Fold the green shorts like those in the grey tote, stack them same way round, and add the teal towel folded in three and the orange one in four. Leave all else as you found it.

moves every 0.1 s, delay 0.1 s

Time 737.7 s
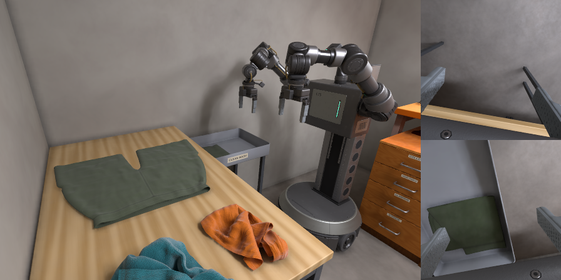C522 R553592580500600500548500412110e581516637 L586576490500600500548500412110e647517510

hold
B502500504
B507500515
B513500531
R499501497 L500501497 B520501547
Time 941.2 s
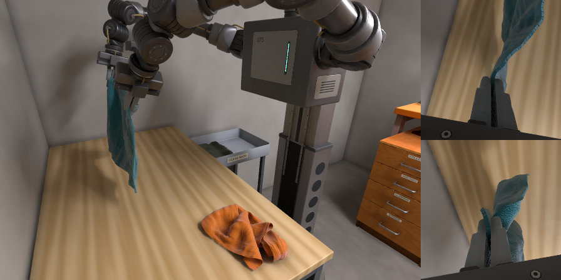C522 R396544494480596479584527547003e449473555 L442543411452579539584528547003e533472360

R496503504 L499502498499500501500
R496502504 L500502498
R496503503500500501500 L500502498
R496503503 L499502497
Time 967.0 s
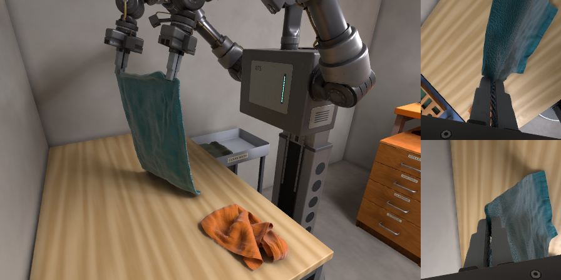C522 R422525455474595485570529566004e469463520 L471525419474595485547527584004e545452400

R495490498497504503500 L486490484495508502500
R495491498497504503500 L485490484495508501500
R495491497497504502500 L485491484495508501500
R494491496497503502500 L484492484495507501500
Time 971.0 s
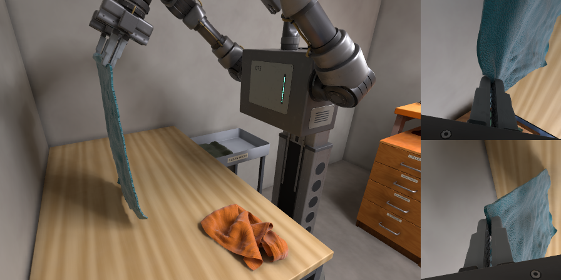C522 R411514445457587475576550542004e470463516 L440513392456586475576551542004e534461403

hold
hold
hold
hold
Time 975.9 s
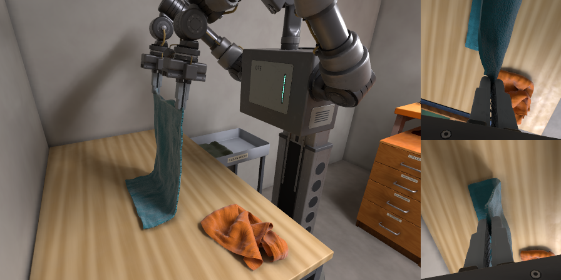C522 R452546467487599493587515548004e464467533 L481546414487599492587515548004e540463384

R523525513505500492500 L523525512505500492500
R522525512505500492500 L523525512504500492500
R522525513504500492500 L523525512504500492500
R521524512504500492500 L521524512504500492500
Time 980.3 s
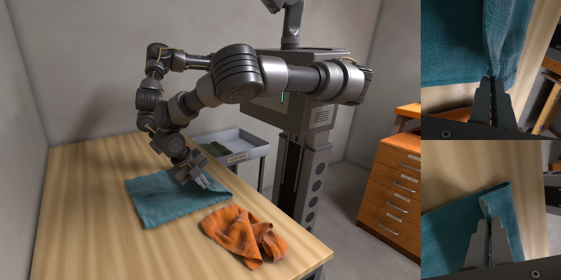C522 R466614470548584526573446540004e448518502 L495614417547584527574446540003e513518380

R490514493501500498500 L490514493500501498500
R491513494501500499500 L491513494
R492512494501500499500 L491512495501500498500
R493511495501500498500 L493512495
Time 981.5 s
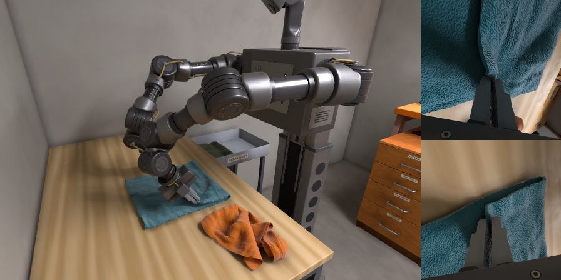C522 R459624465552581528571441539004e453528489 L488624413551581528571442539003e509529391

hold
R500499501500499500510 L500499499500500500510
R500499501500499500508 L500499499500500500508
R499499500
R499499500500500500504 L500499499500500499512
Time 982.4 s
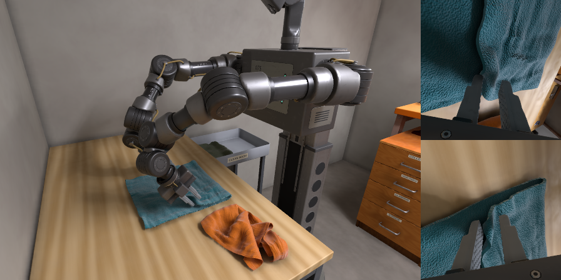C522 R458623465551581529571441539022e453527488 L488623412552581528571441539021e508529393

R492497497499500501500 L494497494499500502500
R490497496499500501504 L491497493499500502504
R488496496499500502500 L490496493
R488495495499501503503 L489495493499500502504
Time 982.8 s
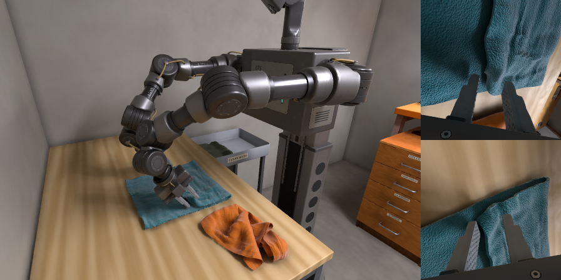C522 R454622464550582528572443540030e454527487 L484622410550582528572443540029e508528394

R486492494500504505500 L488493491496496503500
R485489493500507508504 L487490490493492504504
R484485492500509510500 L486486489491490505500
R484483492500510510504 L485482490491490505504
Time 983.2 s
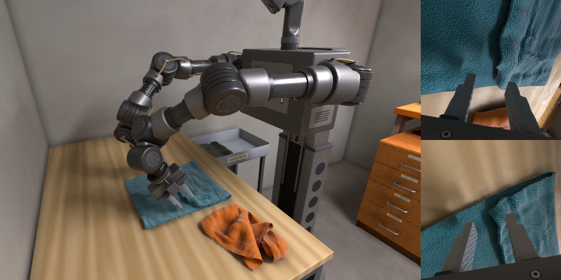C522 R448618461544587524580450534037e454523488 L479618406543587525571450550037e508525392

R483482492500510510500 L485481490492490505500
R482482492500511510504 L484482489491490505503
R483486492500511510500 L484486488491490505500
R483490492500510510500 L484490489492490505503
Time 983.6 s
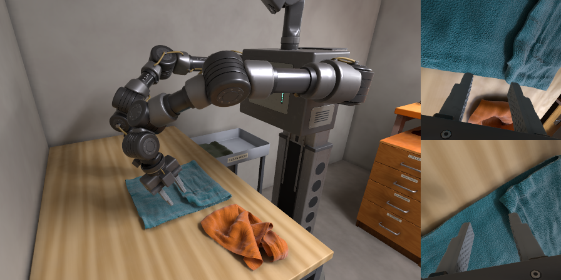C522 R441611458534592518590462521045e452518491 L473611401534592519566462565044e509519391

R484496492500510509500 L485495490493490506500
R485499492499511509504 L486499491493489506500
R486501492498511508500 L487501491494489506500
R485500492497511508500 L486501491494489506504
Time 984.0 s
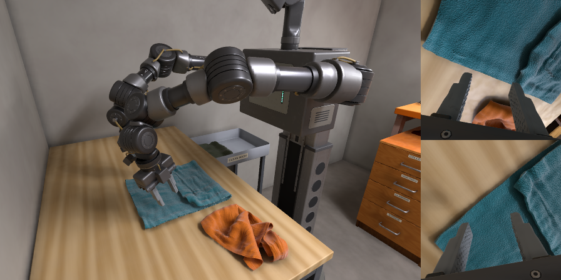C522 R435610455525596513596474507049e451517493 L467610397524596515558474577047e510518388

R485501492497511508500 L486501491494489506500
R486501493498511508504 L486501491494489506500
R487501493498511508500 L487500491495489507500
R486501493497511508500 L487500491495489507504
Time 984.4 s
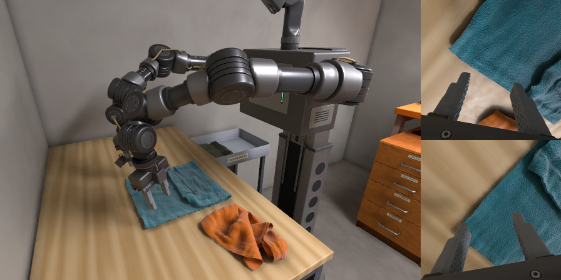C522 R430610452517598507598483495053e450518495 L462611394515598510548484586051e511518386

R487501493497511509500 L487501492494489507500
R487501493498511509505 L488502492494489506500
R487501493498511508500 L488501493494489506500
R488501494498510507500 L489501492495490506500
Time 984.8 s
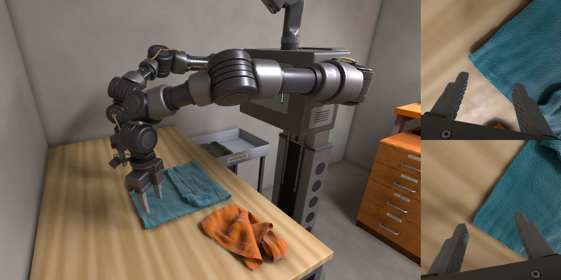C522 R424611449505600502597496478058e449519498 L456611391504600503533496594055e512519383

R492500496498506505500 L493501495497493504500
R497500499 L497500498499497502503
hold
R500500500500500500500
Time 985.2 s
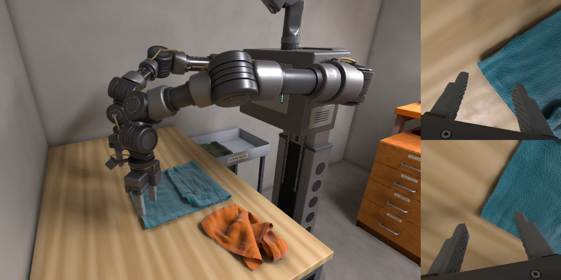C522 R422611448500600500596500473058e449519499 L454611389500600501528499596055e512519382

hold
hold
hold
hold
R501510498 L501510501
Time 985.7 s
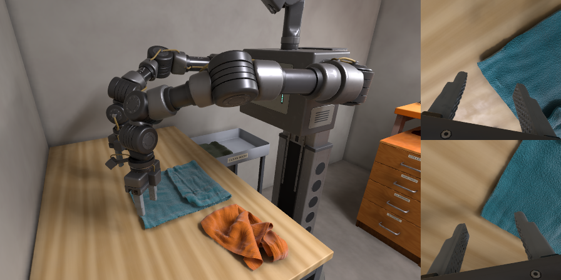C522 R422611448500600500596500473058e449519499 L454611389500600501528499596058e512519382

R501520496 L501520500499500500500
R501526494 L501527500
R499525494 L499526500
R500525495 L500525501
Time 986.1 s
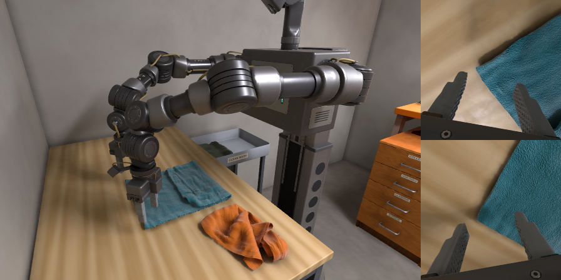C522 R422620446501600500596500473058e450526495 L454620389500600500528500596058e511525383

R500524495 L501523501
R500515497 L501515500
hold
hold
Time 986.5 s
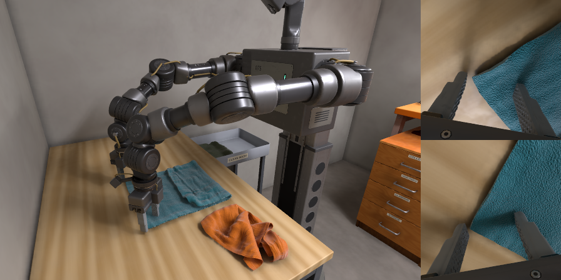C522 R422627445501600500596500473058e451531492 L454627390500600500528500596058e511530385

R500499500
hold
L500500500
hold
hold
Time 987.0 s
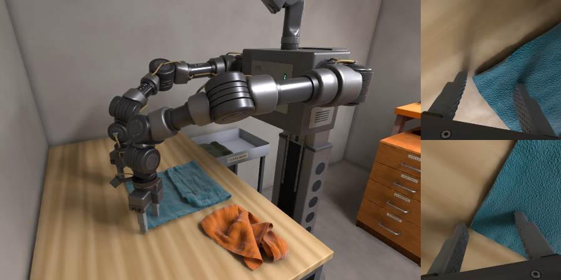C522 R422627445500600500596500473058e451531493 L454627390500600500528500596058e511530385

L500500501
hold
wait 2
R500501500 L500501500
R500502500 L500502500
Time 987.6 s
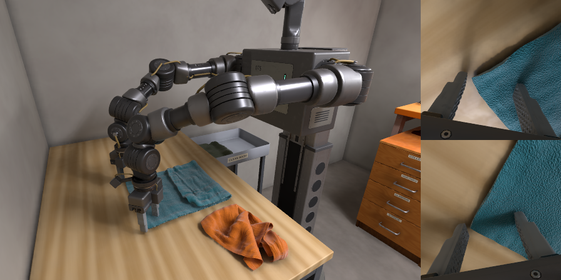C522 R422627445500600500596500473058e451531493 L454627390500600500528500596058e511530385

R500503500 L500503500
R500503500 L500503500
R501504500 L500503500
R501504500 L500503500
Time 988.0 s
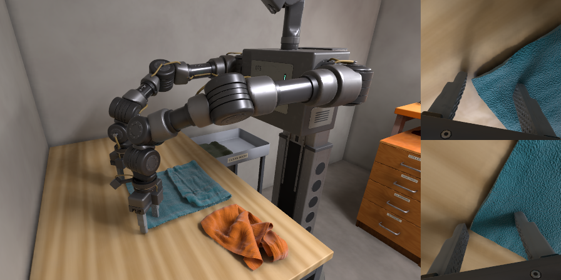C522 R422628445500600500596500473058e451532492 L454628390500600500528500596058e511531385

R501504500 L500503500
L500503500
R501504500500500500493 L500503501499500499492
R502504500 L500503502
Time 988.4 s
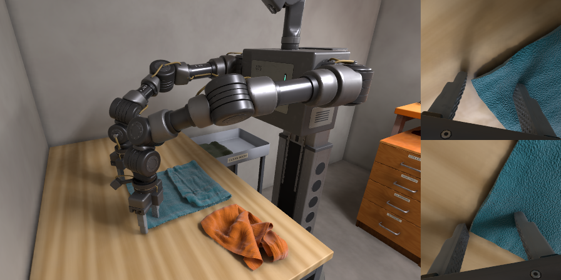C522 R422628445500600500596500473058e451532492 L454628390500600500528500596058e511532385

R503503499500500500485 L501503503500500500485
R503503500 L501503502
R502504499501500501493 L501503502500500500492
R503504499 L501503503
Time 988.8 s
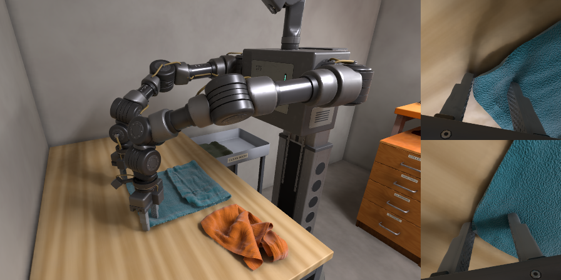C522 R423628445500600500596499472043e451532493 L455628391500600500528500596043e511532385

R503503500500500500492 L501504502499500500493
R504504500500500500500 L501503503
R502504500501500500493 L501503502499500499493
R503503500501500500500 L502504503
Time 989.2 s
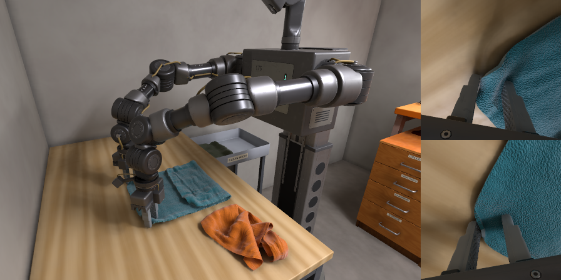C522 R425628444501600499596499472023e451532493 L455628393500600500528500596023e510531386

R502504500501500501493 L502504502499500500492
R503504500 L502504503
R502504500500500500493 L502504501500500500495
R503504500 L502503502500500499500
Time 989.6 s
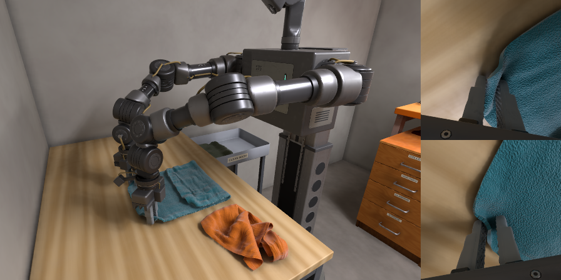C522 R426628444500600500596500472009e451532493 L455628394499600500528500596009e511531385

R502504501 L502504502499500499495
R503504500 L502504503
R503504500501500500500
R503503500501500500495 L501503501
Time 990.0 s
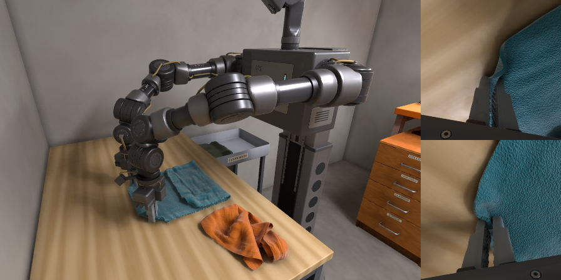C522 R427628443500600499596500472007e451532493 L456628395500600499528501596005e511531386

L501503501
R500504501
hold
hold
hold
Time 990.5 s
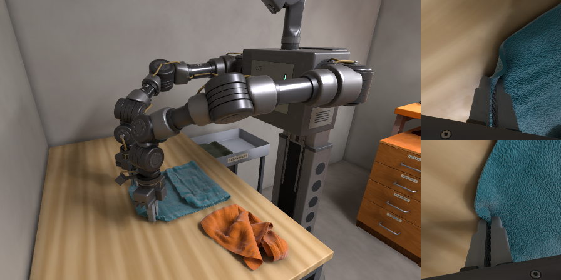C522 R427628443500600500596500472003e451532493 L456628395500600499528501596005e510531386

hold
R501498502500496501500 L501498500500504500500
R501492502500492503500 L502492501499509501500
R502488503499489503500 L502487501498511502500
R502485503499489503500 L503484501498511503500
R504485504499489503500 L504484501499511503500
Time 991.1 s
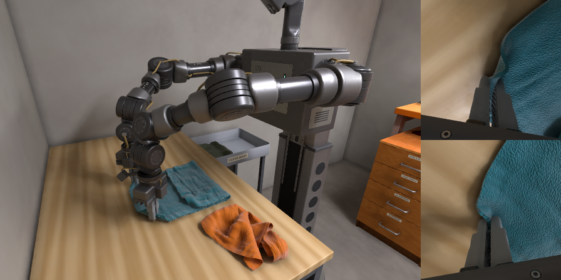C522 R427625444497600499598503483003e449527497 L456625395498600498538503592005e512526383

R504485503499488504500 L504486502499512503500
R504486503499487504500 L504487502497513503500
R504487503499487505500 L504487502496513503500
R504487504499487505500 L505486502495513503500
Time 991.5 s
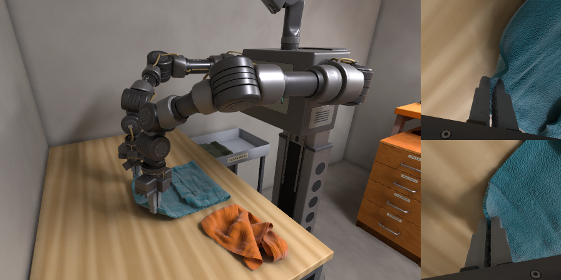C522 R429619445492600496600508499003e448522501 L458619396493600496553508585005e514519379

R506487505500487506500 L506487503496513503500
R506487505500486506500 L507487503495514504500
R508488505500486506500 L508488504495514504500
R508488505499486506500e499484510 L508487504495514503500
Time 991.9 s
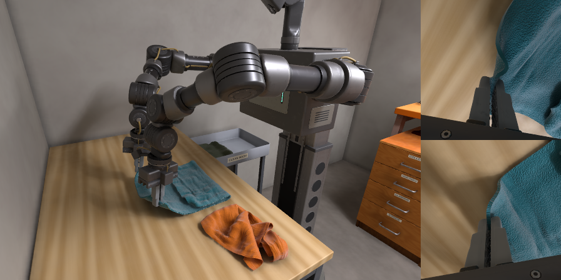C522 R431614447485599494597516517003e447516505 L460614397487599491566516573004e516513377

R509488506499487506500 L508488505496513503500
R510488507499487505500 L509488505496513503500
R510489507500487505500 L510489505496513503500
R506493504 L506493504497509502500
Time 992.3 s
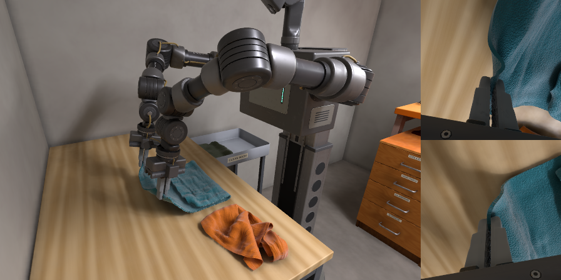C522 R435609449479597489591524534003e446510510 L463609399480597488578523559004e518507375

R502497501500497502500
R500500500500499500500 L500500500
hold
hold
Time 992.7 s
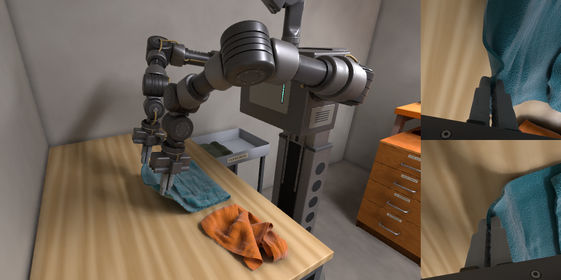C522 R436608450477597488588526539003e446510510 L465608400478597488580525554004e518506375

hold
hold
hold
B499500500
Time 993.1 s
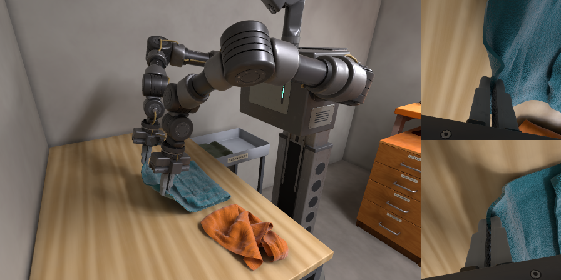C522 R436608450477597488588526539003e446510511 L465608400478597488580525554004e518506375

B490500500
B475500500
R503498500500500501500 B461500495
B456501490
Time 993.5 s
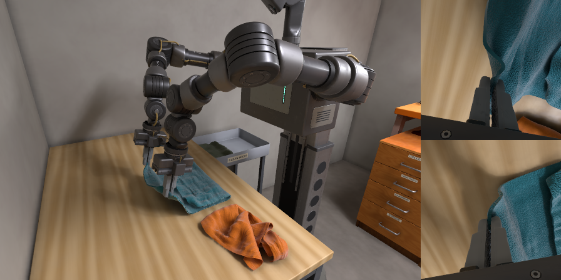C522 R441609450478597488588525541003e454510513 L471609400479597488580524556004e528506379

B460501491
R501498503 B471501492
hold
hold
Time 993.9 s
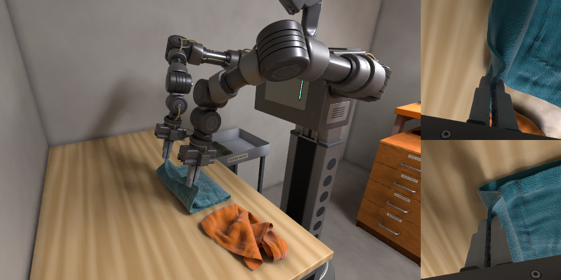C522 R457607461476596487588527539003e465510521 L485606411478597487580526554004e537506386

hold
hold
hold
hold
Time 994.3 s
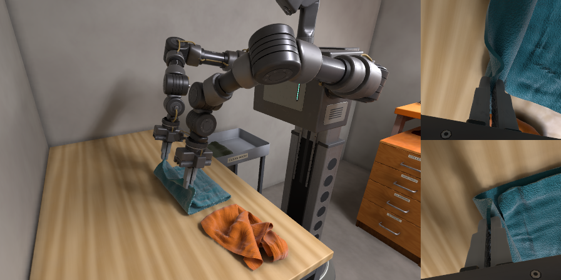C522 R454608461477597488589526539003e464510521 L482608410479597488580524554004e536506386

hold
hold
hold
hold
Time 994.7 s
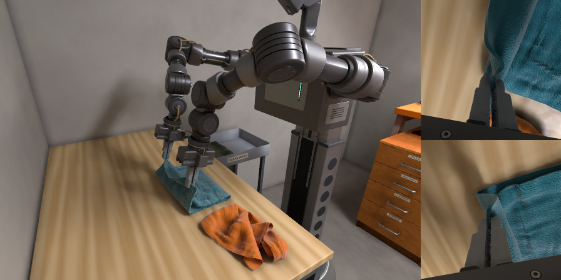C522 R454608460477597488588526539003e465510521 L483608410479597488580525554004e537506386

hold
B500500500
hold
R500499501499499501500 L500500500500501501500
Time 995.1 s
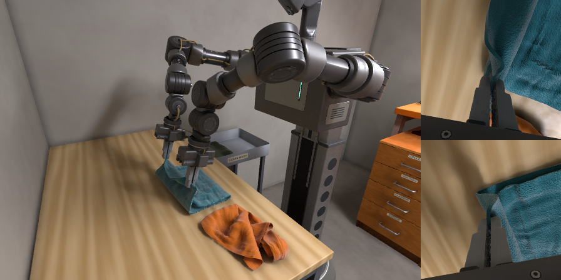C522 R455608460477597488588526539003e465510521 L483608410478597488580525554004e537506386

R503494505498497503500 L504496501500503505500
R506489510496496505500 L507493502500505508500
R508488512495495505500 L510492503500506510500
R509491512494495505500 L510495503500507510500
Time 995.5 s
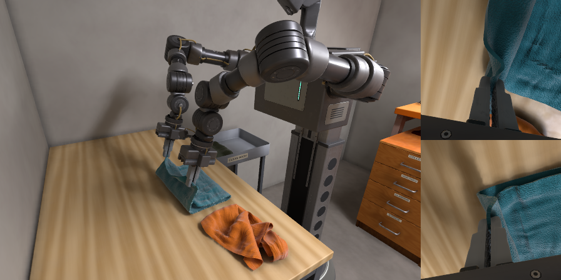C522 R455606462474595484586530541003e464508524 L484607410473595489580529552004e539505383

R508494511494495506500 L509497504500507510500
R508496511495495506500 L508498503500506509500
R510498510495496506500 L509499504500504509500
R511500510495498505500 L510501504500503508500
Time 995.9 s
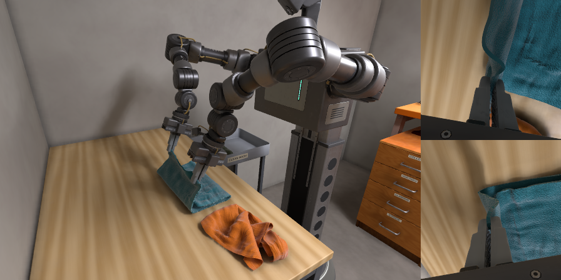C522 R459603467468591474580541544003e463507534 L488605412458590493580541544004e544505375

R512503510495499505500 L511503505500503508500
R512504510495499505500 L511504505500502508500
R512506510495499505500 L512506506500502508500
R513507509495499505500 L512507505499502508500
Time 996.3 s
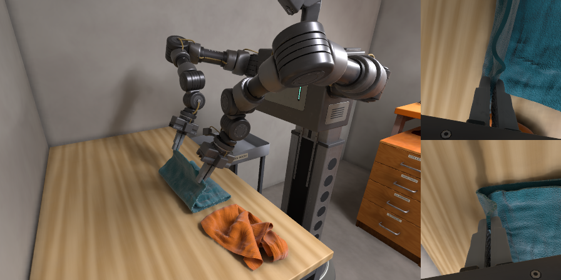C522 R464604470463587468576548542003e462509536 L492606414449586495577548542004e545507373

R514509510495499505500e498512500 L512509506499502508500
R512509508495499505500e498512498 L511509506499502507500
R507506505e499507498
L503502500500500502500
